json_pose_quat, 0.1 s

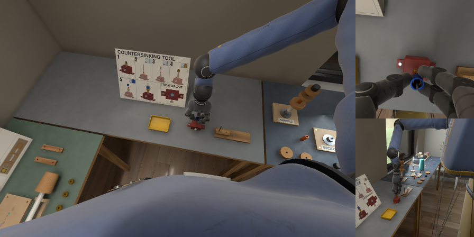R 532 -143 98, 0 0 -100, -22 -97 0, 9, tips 0 -16 176, 15 14 178, -15 15 178. Camera 121 -10 914, 46 -3 -89, -7 -100 0
{"arm": {"position": [0.532, -0.143, 0.098], "rotation": [0.002, 0.994, -0.112, 0.002], "gripper": 0.009, "thumb": [0.000, -0.016, 0.176], "index": [0.015, 0.014, 0.178], "middle": [-0.015, 0.015, 0.178]}}

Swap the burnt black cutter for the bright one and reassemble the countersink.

{"arm": {"rotation": [0.002, 0.993, -0.114, 0.001], "gripper": 0.000, "thumb": [0.000, -0.007, 0.172], "index": [0.015, 0.008, 0.175], "middle": [-0.015, 0.008, 0.176]}}
